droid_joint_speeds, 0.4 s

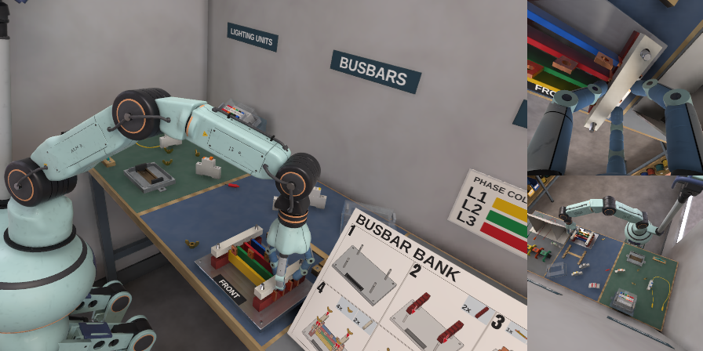R joints 62 41 58 9 74 25, 288 -560 73, -2 -3 -100, 2 -100 3, 36, tips 0 -20 150, 23 17 147, -24 17 148. Torso joints 152. Base. Camera -172 -923 654, 61 61 -50, 74 -66 9

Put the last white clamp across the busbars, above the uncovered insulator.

[0.02, -0.03, -0.17, 0.00, 0.20, 0.01, 0.63, 0.000, -0.033, -0.006, 0.008, -0.001, 0.000, -0.005, -0.003, -0.002, 0.000, 0.000, 0.000, 0.000]
